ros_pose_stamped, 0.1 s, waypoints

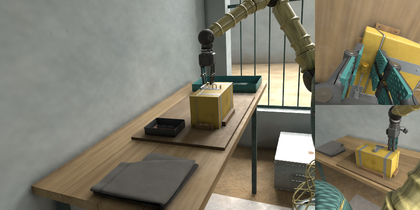R 634 -297 195, 0 0 -100, -89 46 0, 26. Base. Camera 885 1210 529, 3 -96 -28, -100 0 -10
pose: {position: {x: 0.6339, y: -0.2974, z: 0.1951}, orientation: {x: -0.520, y: 0.854, z: 0.000, w: 0.002}}
gripper: {position: 0.0260}
base: {forward: 0.0000, left: 0.0000, turn_left: 0.000}

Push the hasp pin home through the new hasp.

pose: {position: {x: 0.6345, y: -0.2973, z: 0.1955}, orientation: {x: -0.524, y: 0.852, z: 0.002, w: 0.001}}
gripper: {position: 0.0000}
base: {forward: 0.0004, left: 0.0000, turn_left: 0.000}
